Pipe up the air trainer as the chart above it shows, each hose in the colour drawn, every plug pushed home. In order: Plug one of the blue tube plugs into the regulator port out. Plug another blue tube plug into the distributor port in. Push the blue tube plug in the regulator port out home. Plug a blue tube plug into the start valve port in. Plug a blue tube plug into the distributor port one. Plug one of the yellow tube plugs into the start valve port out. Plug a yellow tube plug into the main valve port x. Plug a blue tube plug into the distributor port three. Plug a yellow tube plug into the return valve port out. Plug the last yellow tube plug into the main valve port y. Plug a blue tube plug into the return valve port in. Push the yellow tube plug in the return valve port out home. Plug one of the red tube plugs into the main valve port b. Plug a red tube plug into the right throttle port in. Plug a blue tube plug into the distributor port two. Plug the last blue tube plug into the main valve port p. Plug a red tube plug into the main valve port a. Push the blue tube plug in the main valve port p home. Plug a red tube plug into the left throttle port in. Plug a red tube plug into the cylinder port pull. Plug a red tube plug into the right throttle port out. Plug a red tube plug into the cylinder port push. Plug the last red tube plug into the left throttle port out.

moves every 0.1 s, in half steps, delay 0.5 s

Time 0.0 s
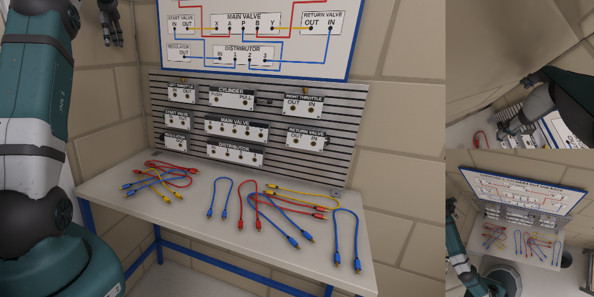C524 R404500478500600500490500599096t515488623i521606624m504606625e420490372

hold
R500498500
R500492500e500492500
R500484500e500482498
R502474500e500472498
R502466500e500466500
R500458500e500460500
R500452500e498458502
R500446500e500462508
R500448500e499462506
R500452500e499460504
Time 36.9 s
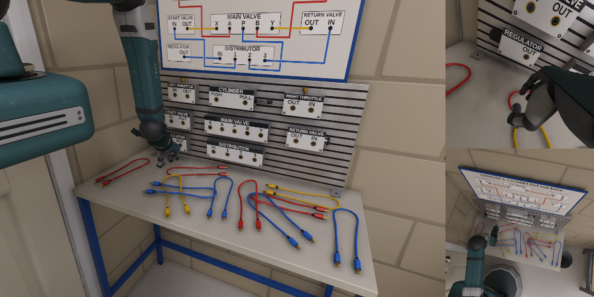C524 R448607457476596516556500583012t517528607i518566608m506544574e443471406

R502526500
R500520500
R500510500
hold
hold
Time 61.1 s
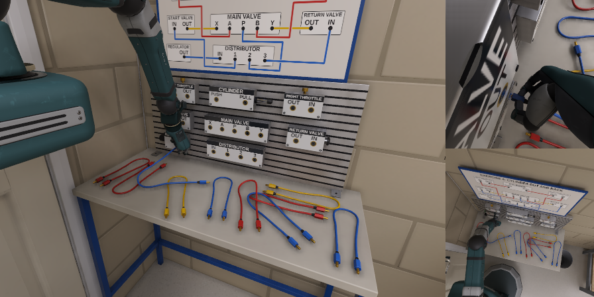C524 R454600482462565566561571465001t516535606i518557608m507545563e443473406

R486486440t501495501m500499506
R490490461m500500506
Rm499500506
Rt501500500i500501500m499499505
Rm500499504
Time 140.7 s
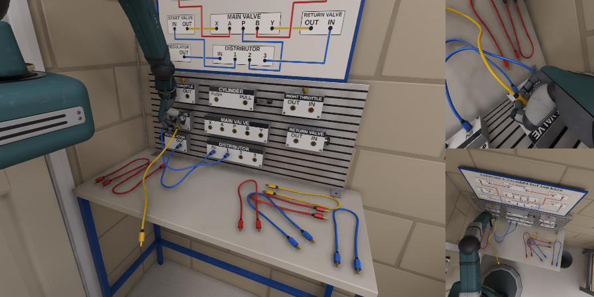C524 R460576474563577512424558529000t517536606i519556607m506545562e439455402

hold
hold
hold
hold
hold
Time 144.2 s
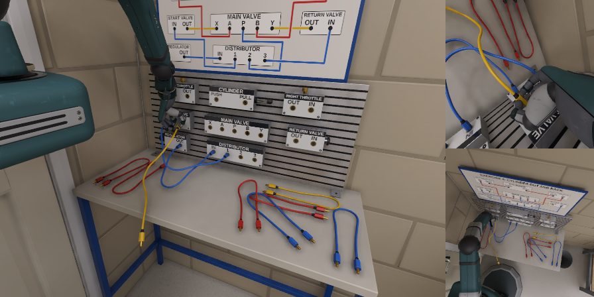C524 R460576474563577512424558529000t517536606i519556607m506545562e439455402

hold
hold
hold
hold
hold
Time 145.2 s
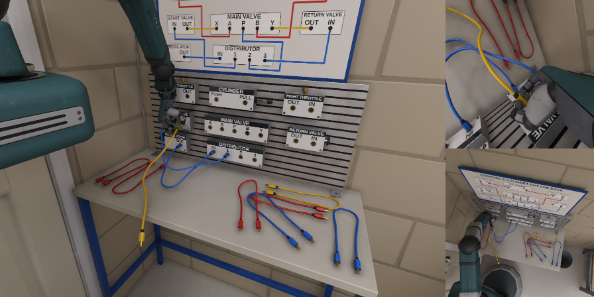C524 R460576474563577512424558529000t517536606i519556607m506545562e439455402

hold
hold
hold
hold
hold
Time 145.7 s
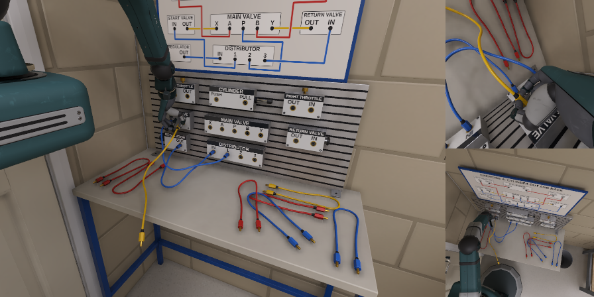C524 R460576474563577512424558529000t517536606i519556607m506545562e439455402

hold
hold
hold
hold
hold
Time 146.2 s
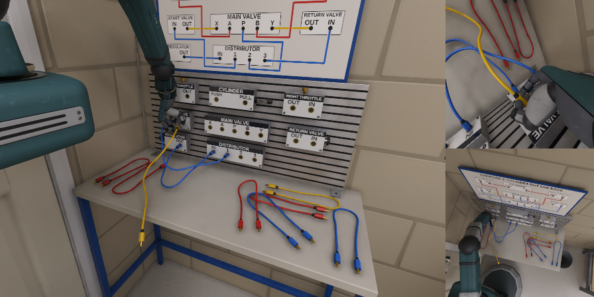C524 R460576474563577512424558529000t517536606i519556607m506545562e439455402

hold
hold
hold
hold
hold
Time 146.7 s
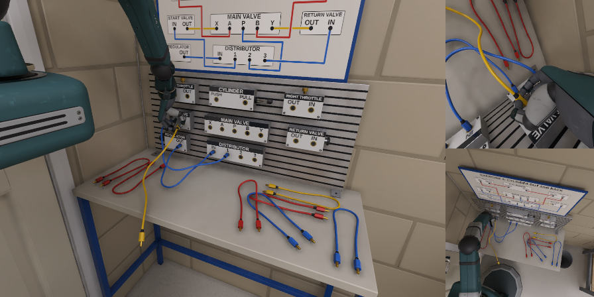C524 R460576474563577512424558529000t517536606i519556607m506545562e439455402

hold
hold
hold
hold
hold
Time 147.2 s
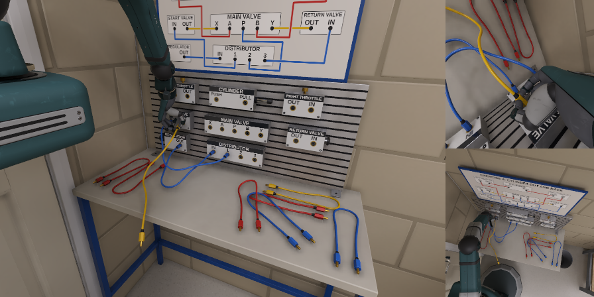C524 R460576474563577512424558529000t517536606i519556607m506545562e439455402

hold
hold
hold
hold
hold
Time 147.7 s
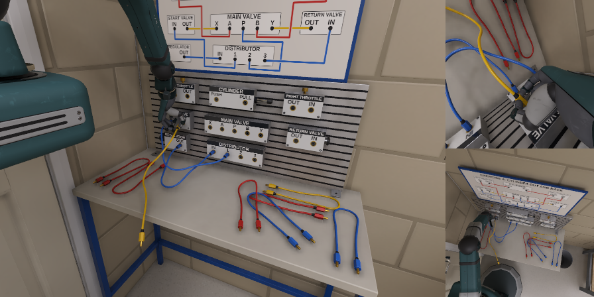C524 R460576474563577512424558529000t517536606i519556607m506545562e439455402

hold
hold
hold
hold
hold
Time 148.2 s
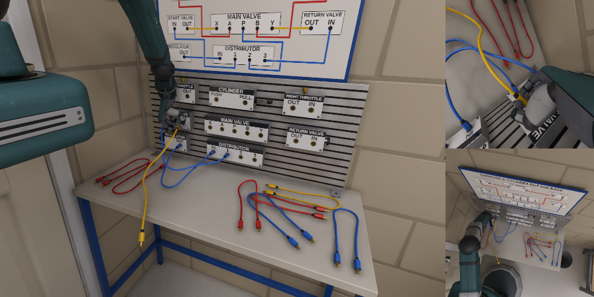C524 R460576474563577512424558529000t517536606i519556607m506545562e439455402

hold
hold
hold
hold
hold
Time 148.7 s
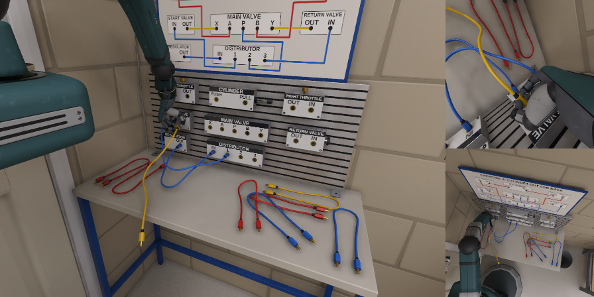C524 R460576474563577512424558529000t517536606i519556607m506545562e439455402

hold
hold
hold
hold
hold
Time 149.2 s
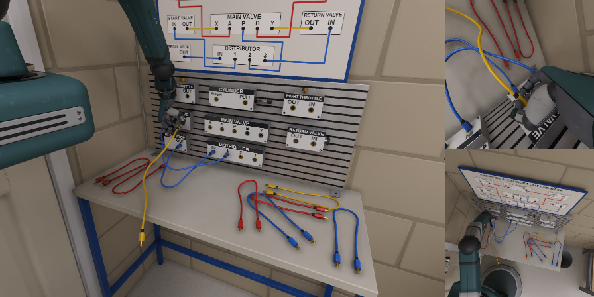C524 R460576474563577512424558529000t517536606i519556607m506545562e439455402

hold
hold
R518460486496508503500
R535420471493516504500
R546398466495518503500
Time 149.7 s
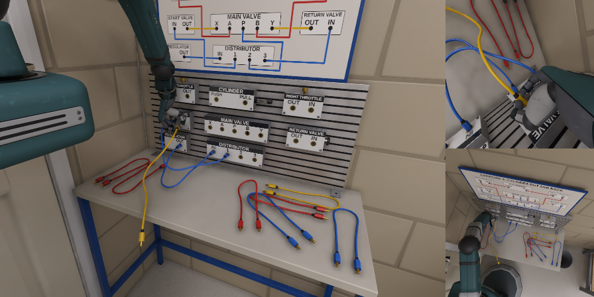C524 R460576474563577512424558529000t517536606i519556607m506545562e439455402

R551400467498514500500
R553402471498512500500
R555402471498512500500
R555400471498512500500
R555398471500512500500
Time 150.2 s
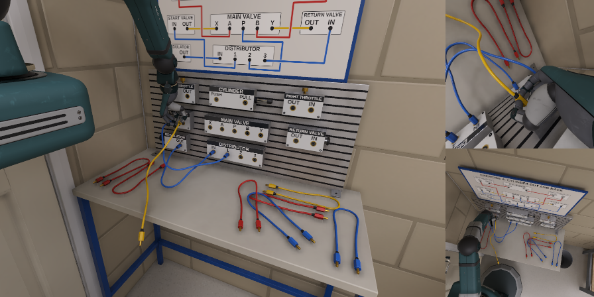C524 R464566470563578506425558532000t517536606i519556607m506545562e441445397

R555400471500512500500
R551404471498510500500
R531420480498506500500
R502444489
R465494507500494500500
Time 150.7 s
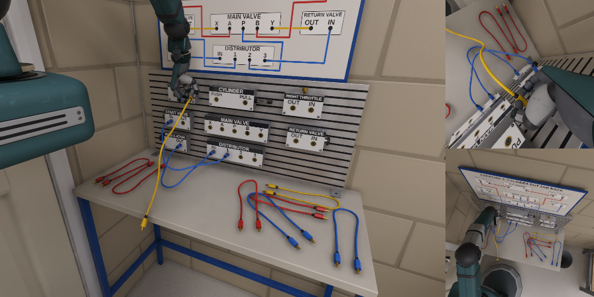C524 R477540462563578499429558540000t517536606i519556607m506545562e445428385

R435542521500486500500
R426574527498484500500
R431586524498486500500
R448596514500490500500
R465606507500492500500
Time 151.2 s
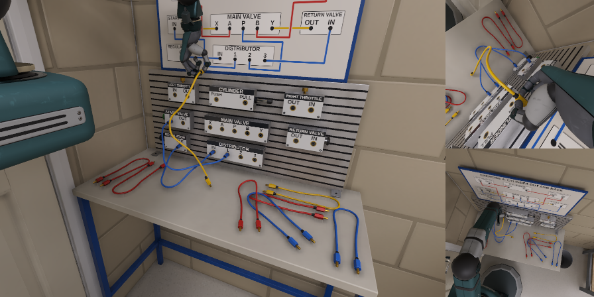C524 R484521457562578495431558544000t517536606i519556607m506545562e445421377

R480610502
R488612500
R492612500502498500500
R490606502
R484578520502494500500
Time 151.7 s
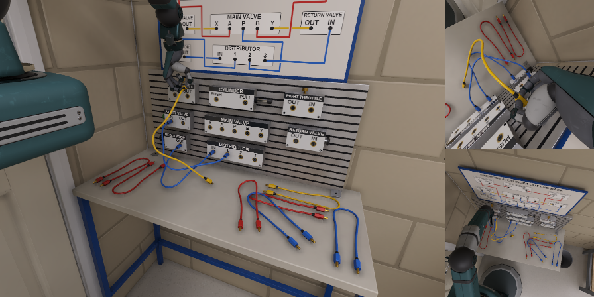C524 R467542463563578502426558535000t517536606i519556607m506545562e440431388

R477550539500492500500
R477528547500490500500
R478518545500492500500
R485508529
R494502511502498500500
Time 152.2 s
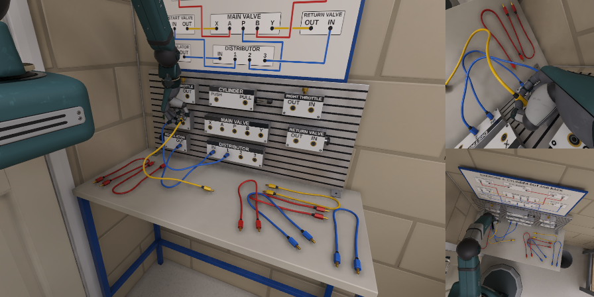C524 R465570463562578503426558533000t517536606i519556607m506545562e441447399

hold
hold
hold
hold
hold
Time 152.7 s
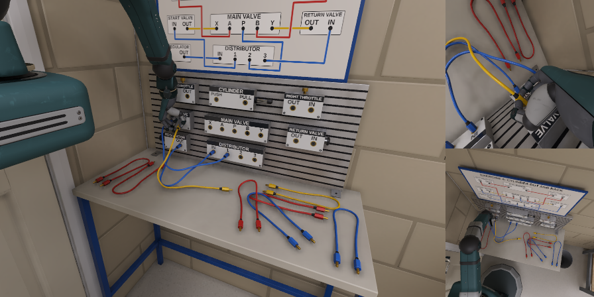C524 R460576473562578507424558529000t517536606i519556607m506545562e439456403

hold
hold
hold
hold
hold
hold
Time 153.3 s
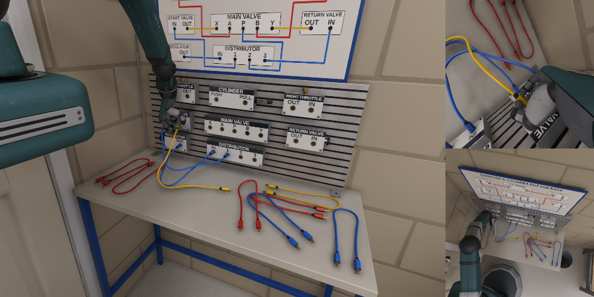C524 R460576473563578508424558529000t517536606i519556607m506545562e439455403

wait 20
R504498507498500500500
R507498513496502501500
R507500515
R506500511
R504500509
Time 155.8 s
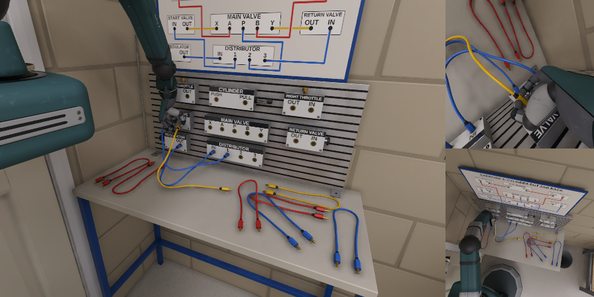C524 R460576473563578508424558529000t517536606i519556607m506545562e439455403

R504498507
R504500507
R504500507
hold
R501498504
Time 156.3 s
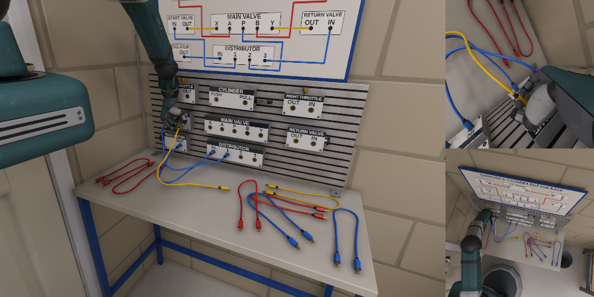C524 R461576476562578506424558529000t517536606i519556607m506545562e440459404

hold
hold
R499496506
R496492509
R494490509
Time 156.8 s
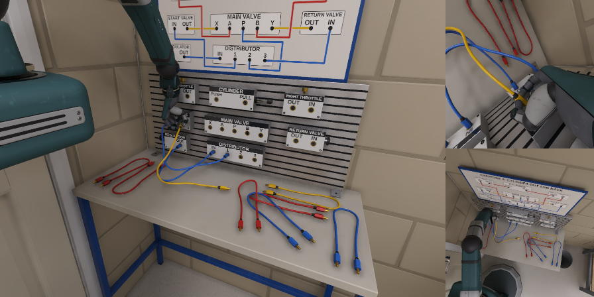C524 R462576477562578506424559528000t517536606i519556607m506545562e440460404

R494490509
R496490509
R496488511502500500500
R499490515504498499500
R501492516504498499500
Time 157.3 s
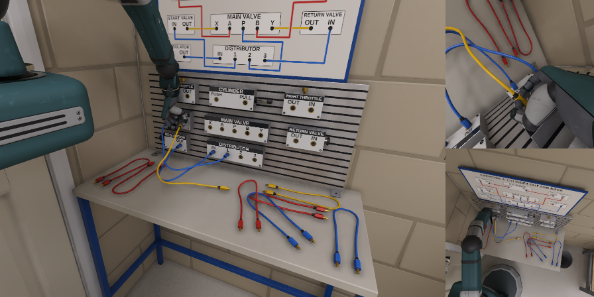C524 R461576477562578506424558528000t517536606i519556607m506545562e439459404

R503492516504498499500i504480487
R504492520504498499500
R504492522
R507492523504500499500
R507492525
